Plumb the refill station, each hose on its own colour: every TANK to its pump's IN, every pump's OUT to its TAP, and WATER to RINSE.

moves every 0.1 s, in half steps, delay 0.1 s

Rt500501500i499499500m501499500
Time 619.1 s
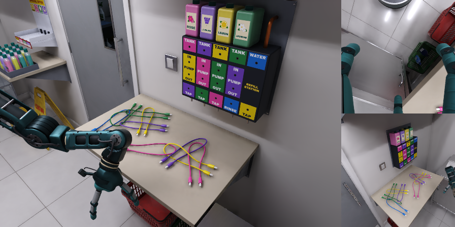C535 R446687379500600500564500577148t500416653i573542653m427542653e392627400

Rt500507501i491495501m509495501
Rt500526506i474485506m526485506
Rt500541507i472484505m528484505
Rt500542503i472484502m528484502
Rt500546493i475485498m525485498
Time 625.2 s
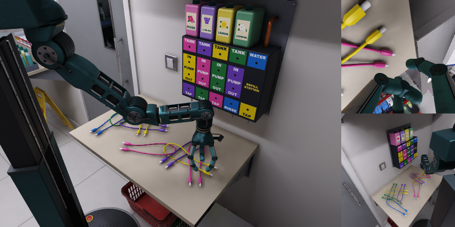C535 R527689418496581441494441419037t500529606i522513652m478513652e463630436

hold
hold
hold
hold
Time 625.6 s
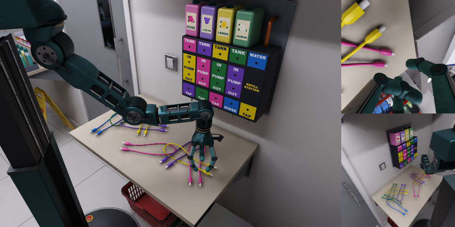C535 R528689417495581441494441419037t500530606i522513652m478513652e463630436

R497510504
R499524506
R498534508498502500500
R499536506
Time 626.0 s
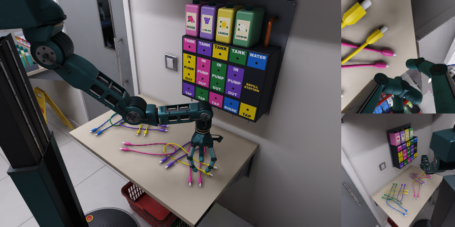C535 R527692418495581441494441420037t500530606i522513652m478513652e463630437

R499538506
R499538504
R499534504
R500532502
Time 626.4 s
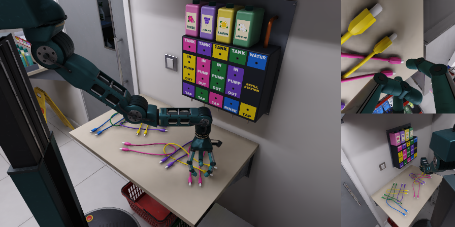C535 R527700419495580440493440420037t500529606i522513652m478513652e465629437

R500530502
R500526500
R502518500
R500512500
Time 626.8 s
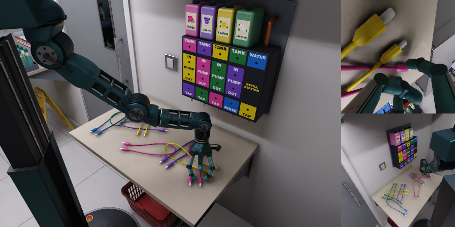C535 R527705419495580440493440420037t500530606i522513652m478513652e467627437

hold
hold
hold
hold
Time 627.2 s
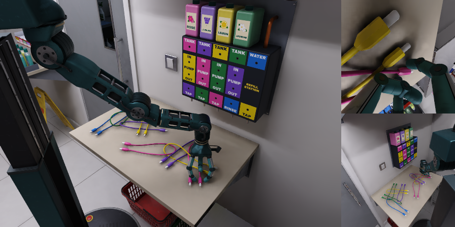C535 R527706419495580440493440420037t500529606i522513652m478513652e467627437

Ri485491498m515491498
Ri478488490m522488490
Ri477487486m523487486
Ri478487484m522487484
Ri478487484m522487484
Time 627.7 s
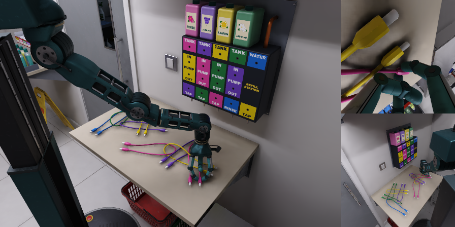C535 R527706419495580440493440420023t500530606i513507650m487508650e467627437

hold
hold
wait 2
R504488501
R510470502496498497500
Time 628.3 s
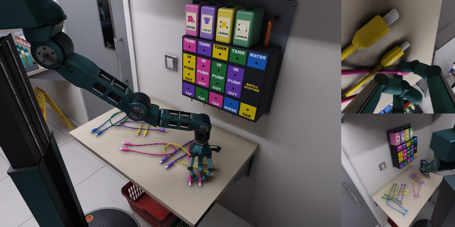C535 R527706419495580440493440420023t500529606i513507650m487507650e467627437

R523440507491492486500
R530416512485484474500
R530404521479478463500
R525406528475476452500
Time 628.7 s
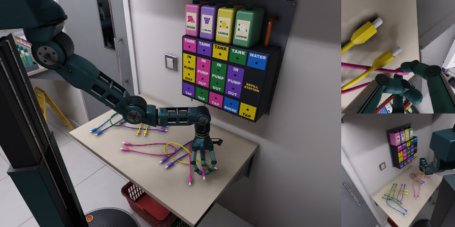C535 R532695420506577436492437423023t500530606i513507650m487507650e461632439

R512410531479474446500
R490410529483472445500
R470412524487470444500
R443406519489468447500
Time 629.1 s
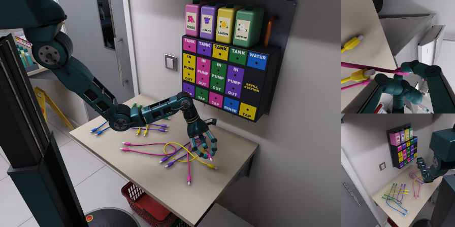C535 R534674427547556432481431430023t500530606i513507650m487507650e438647442

R419394514488466450500
R409388507476468458500
R412388502462474465500
R427388497442482475500
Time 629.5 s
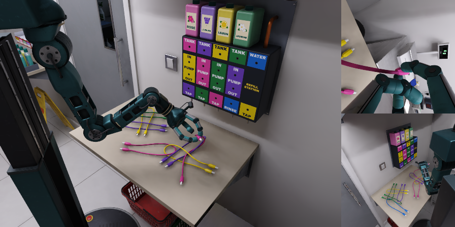C535 R519652429576529441474430433022t500529606i513507650m487507650e412654437

R444390496428490485500
R465394501420498491500
R478394510417506495500
R488388526419514497500
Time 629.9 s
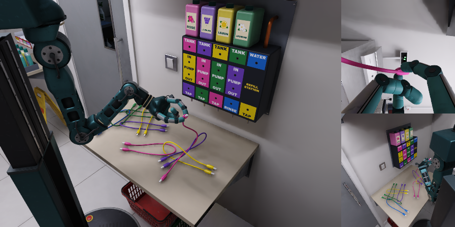C535 R508628429581491442470409472023t500530606i513507650m487507650e407655437

R491382541421522498500
R495378554431526498500
R495376564441528498500
R493376572453528498500
